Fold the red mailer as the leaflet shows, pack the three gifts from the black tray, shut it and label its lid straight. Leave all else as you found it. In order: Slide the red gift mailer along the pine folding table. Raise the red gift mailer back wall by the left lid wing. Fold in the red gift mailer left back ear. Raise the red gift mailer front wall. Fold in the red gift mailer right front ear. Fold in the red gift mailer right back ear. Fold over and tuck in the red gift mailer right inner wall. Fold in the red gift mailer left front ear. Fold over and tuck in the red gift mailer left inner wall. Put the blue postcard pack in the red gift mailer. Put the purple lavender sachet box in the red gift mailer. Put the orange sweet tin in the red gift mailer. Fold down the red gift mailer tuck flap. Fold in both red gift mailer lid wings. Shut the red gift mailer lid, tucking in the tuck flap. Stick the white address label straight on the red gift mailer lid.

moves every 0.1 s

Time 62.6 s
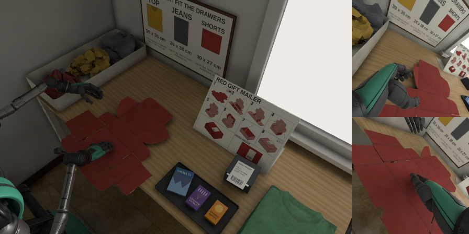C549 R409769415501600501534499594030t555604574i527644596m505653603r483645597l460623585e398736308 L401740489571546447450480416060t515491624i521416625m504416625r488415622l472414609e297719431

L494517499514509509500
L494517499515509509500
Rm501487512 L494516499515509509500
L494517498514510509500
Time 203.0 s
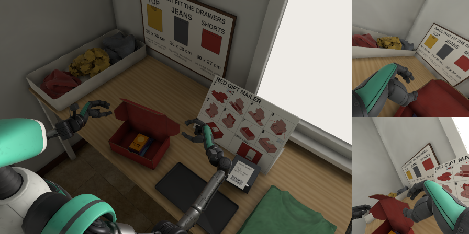C549 R514713421415526546534461586030t515524625i523570625m507569625r490540566l478539559e498717312 L427718451584540536541498409030t515476624i524431625m506431625r490460566l478461560e317717388

R512509497475514508500e511495472
R510506497479515509500e511493472
R507505497483516509500
R504502496487515508500
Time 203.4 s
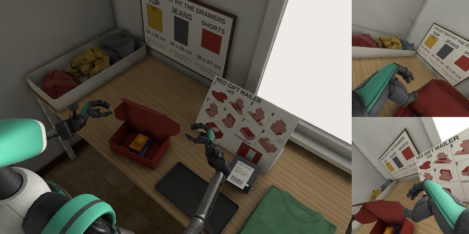C549 R519717420422532554555494583030t515524625i523570625m507569625r490540566l478539559e503714300 L427718451584540536541498409030t515476624i524431625m506431625r490460566l478461560e317717388

R501500496490513508500
R499498497493512507500
R497498497496510507500
R496497497498507506500e505492486
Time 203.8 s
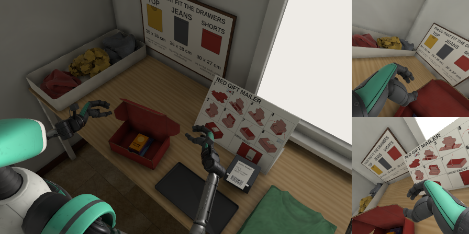C549 R518717419429531563568509573030t515524625i523570625m507569625r490540566l478539559e506711292 L427717451584540536541498409030t515476624i524431625m506431625r490460566l478461560e317717388

R496497498499505504500
R497498498499503502500
hold
hold
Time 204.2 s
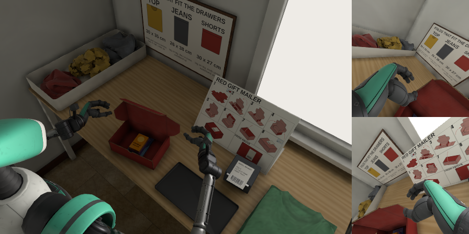C549 R517716419431529566571513569030t515524625i523570625m507569625r490540566l478539559e507709289 L427717451584540536541498409030t515476624i524431625m506431625r490460566l478461560e317717388

hold
hold
R500499500
R500499499
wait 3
Le502505495
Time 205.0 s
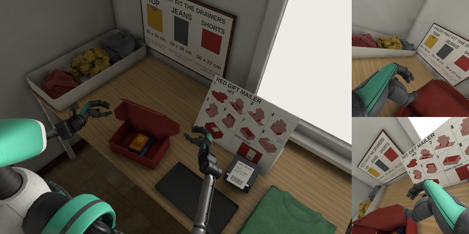C549 R517716418431529566571513569030t515524625i523570625m507569625r490540566l478539559e507709289 L427717451584540537541498409030t515476624i524431625m506431625r490460566l478461560e317717388

Le507514485
Le512522476
Le516524472
Le518524471
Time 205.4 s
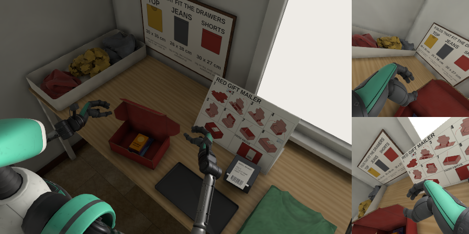C549 R517716418431529566571513569030t515524625i523570625m507569625r490540566l478539559e507709289 L427718451584541536540498409030t515476624i524431625m506431625r490460566l478461560e321724380

Le520521472
hold
hold
Le502502497
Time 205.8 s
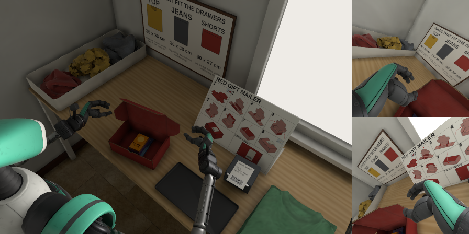C549 R517716418431529566571513569030t515524625i523570625m507569625r490540566l478539559e507709289 L427718451584541536540498409030t515476624i524431625m506431625r490460566l478461560e326729373

hold
hold
hold
Re493510503
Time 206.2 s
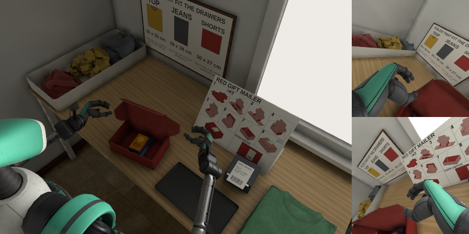C549 R517716418431529566571513569030t515524625i523570625m507569625r490540566l478539559e507709289 L427718451584540536541498409030t515476624i524431625m506431625r490460566l478461560e327730373

Re484520508
R499501500500500501500e478526512
Re476525514
Re475525517
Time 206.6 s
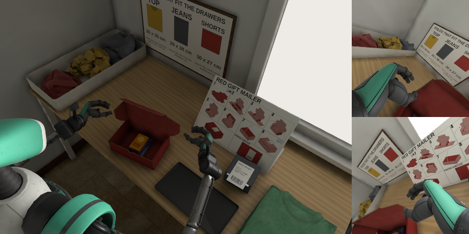C549 R517716418430528566571513569030t515524625i523570625m507569625r490540566l478539559e499718293 L427718451584540536541498409030t515476624i524431625m506431625r490460566l478461560e327730373

R500500500e474523519
R500501500e477518518
Re486509511
hold
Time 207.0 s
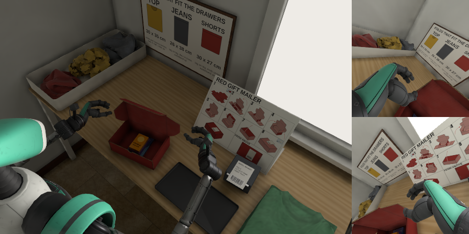C549 R517716418431528566571513569030t515524625i523570625m507569625r490540566l478539559e490725300 L427717451584540536541498409030t515476624i524431625m506431625r490460566l478461560e327730373

hold
hold
R485506515499499500500 L506505502500498499500t500496501i500504500m500505500
R471511528t500504500i500499501m500497500 L513509504500497499500
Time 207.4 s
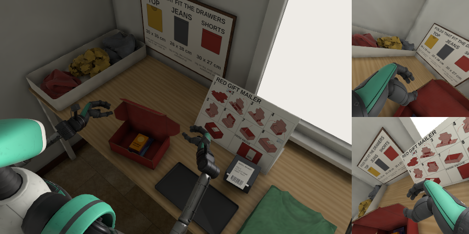C549 R514718422430529565570513570030t515524625i523570625m507569625r490540566l478539559e490725301 L428719451584540538542498409026t515474624i524433626m506434625r490460566l478461560e328730372

R470511528t500505500i500497501m500495500 L515510505t500496500i500504500
R479507520500499500500i500496500 L513507505t500495498i500503499m500502499
R485506514t500503499i500498499m500498499 L512505504t500498500i500501500m501500500
R487505511500500500500t500509498i500496499m500496499r500500499l500500499 L510504504
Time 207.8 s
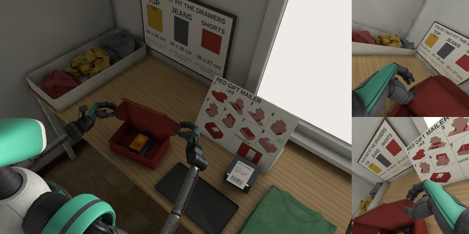C549 R505721430429529564570514570020t515530624i523566625m506564625r490540566l478539559e487727307 L434722453583540538543498410019t515470624i524436625m506436625r490460566l478461560e334732373

R492503507t499500500i500498500m500499500r500500501l501500500 L506503503
Rt500498501m500500501
Rr500500501l500500501 Lm499500500
Rt500501500i500498500m500497500 Lt500497500i500503500m499503500
Rt500506500i500496500m500494500 Lt500494500i500505500m500505500
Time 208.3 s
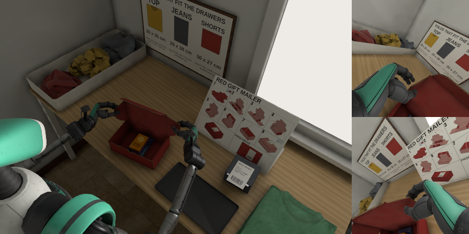C549 R504722431429529565570514570018t515530625i523564625m507563626r490540566l479539560e486727308 L435722454583540539543498410018t515470625i524437626m506437625r490460566l478461560e336732373

Ri500496500 Li500505500m500505500
Rt500505500i500496500m500494500 Lt500494500i500506500m500505500
Rt500505500i500496500m500494500 Lt500494500i500506500m500505500
Rt500505500i500496500m500494499 Lt500494500i500506500m500505500
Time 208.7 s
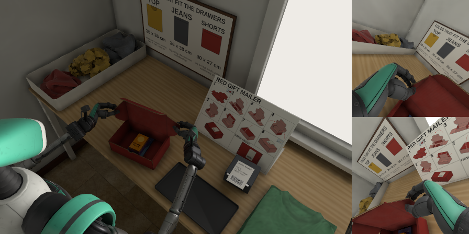C549 R504722431430529565570514570005t515537625i524558625m507556626r490540566l478539560e486727308 L435722454583540539543498410004t515463625i524444626m506443625r490460566l478461560e336732373

Rt500503500i500495500m500500499 Lt500494500i500506500m500505500
Rt500500499i500495500 Lt500496499i500502499m500501500
Ri500495500 Lt500489496i498506497m500503498r500500499l500500499
Rt500506498i500499499m499496498r500500499 Lt501482492i497509495m499506496r500500497l501500497
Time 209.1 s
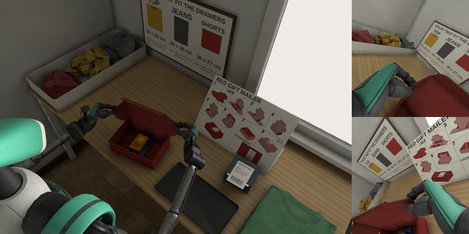C549 R504722431429529565570514570002t515537624i524553626m507557626r490540566l478539560e486727308 L435722454583540539543498410000t515462625i524447626m506447625r490460566l478461559e336732373

Rt501514496i499497498m499493497r500500498l501500498 Lt502477490i498509495m499508495
Rt502521493i498494497m499490496r500500497 Li498510495r500500497l501499497
R499500499500501500500t503521492i498492496m499489495r500500497l501500497 L501500499501499500500r500500497
R495501493500508498500r500500497 L502500496501496502500t502480492i497511495m500507497r500500497l500500498
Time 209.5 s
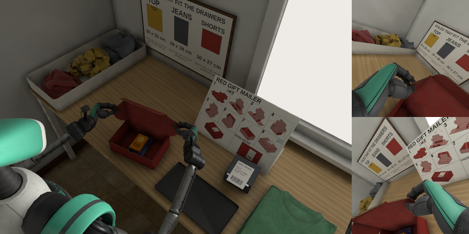C549 R504721431430529565570513570000t514541624i523553625m506556626r490540564l479539557e485727308 L435722454583540539544498410000t515459624i524446626m506447624r490460562l479460556e336732373

R490501487501514496500t503518493r500500497l501500497 L504501492501492503500r500500497l500500498
R486501484500518495500i498492497r500500497 L506502489501490503500e519507491
R484501486499519495500m500488494r500500497l500500498 L506502489501490503500r500499497l500499498
R482501489498519496500r500500497l500500498e456516493 L506502490501490504500
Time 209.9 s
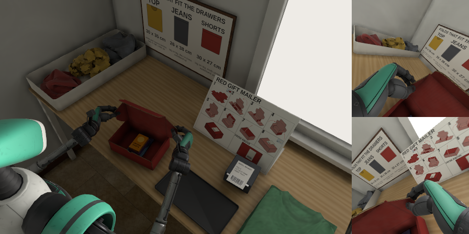C549 R500722426448533579585508552000t514542624i523553625m506557626r490540560l479539554e474733300 L436723451576542550554501416000t516459624i524445626m507447625r491460559l479460553e343735369

R480502492497519496500e456512497 L506503490501491504500
R479502495496519496500r500501498l500501498e456509502 L504506489501493503500i497513495r499499499l500499498e511502494
R478502497496518496500e455507506 L501508488500496502500e500501497
R477502500496518495500e457504510 L498511488e494501496
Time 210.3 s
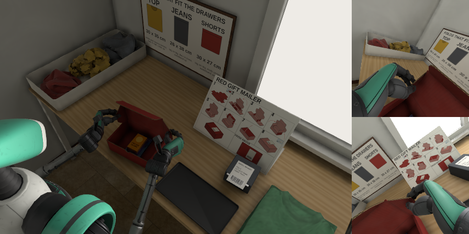C549 R495722423473538588596504527000t515543624i523553625m508557626r491540557l479540552e457737299 L437724447568544559564505423000t517460625i525443626m507446625r490458557l478458551e348736367

R477502503496518495500i498491496m498486493r499501499l500501499e459501512 L498513488t499480492i496514495r500499499e491501494
R477501504496518495500e464498513 L498515489
R478501503496517495500e471497512 L499516490
R480505498496513495500r500502499l500501499e485499502 L499517490
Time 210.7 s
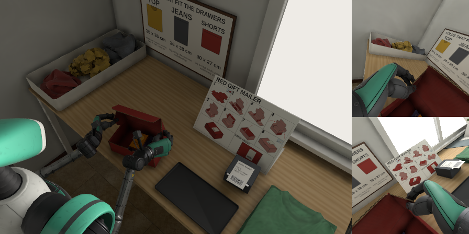C549 R488723423499544590600498502000t514542624i524554625m508555626r490541557l478541551e442737303 L434728444567544560564505424000t518459624i525442627m507446625r490458556l478458551e344736364

R483510493498508497500e498501492 L499518490
R487515489499504499500m498490494e508502483 L500518491t497482493r500499500
R490518487e514502479 L500519492
R490522489e518501478 L499521493t494483493i496518493
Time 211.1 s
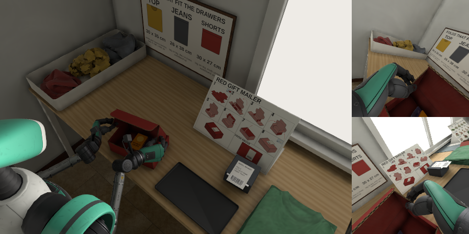C549 R484728418509544589600495493000t516541624i524555625m507554625r490543556l478542550e444738297 L434732440568543559564506423000t521458624i525442627m507445625r490457556l478458551e341736362

R489526491e519500479 L498523494498501501500
R490532491t497516493i497487495m498490495e519499480 L498522494t491484493
R491531492t495515494i496485494m498488495e517499483 L498521494
R494524496t497517492i497488495m498489495e511499490 L500518496
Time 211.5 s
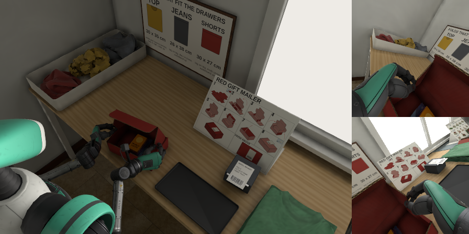C549 R481736414509544589600495493000t520543624i524557626m507556625r490543556l478542550e452737290 L433740438568545559564505423000t516454623i524449625m506450623r490457556l478458551e339736359

Lt502485494i497508497
R499502501t500512494i498492497m500497499 Lm499505498
Rm500497499 L499499500t502485493
Ri498491497 Lt501485493i497510496
